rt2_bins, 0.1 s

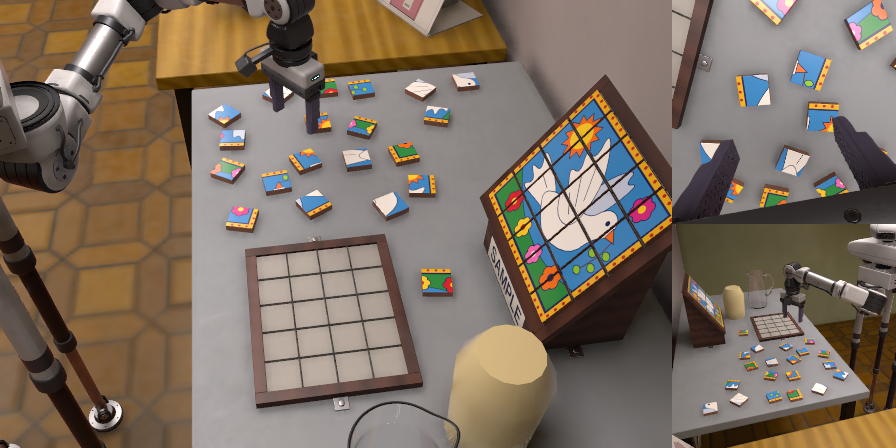R 670 -91 192, 0 0 -100, -31 95 0, 78. Base. Camera 301 -1007 960, 30 61 -73, 90 -44 -1

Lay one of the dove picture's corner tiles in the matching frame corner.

0 140 145 116 128 128 152 97 128 128 128
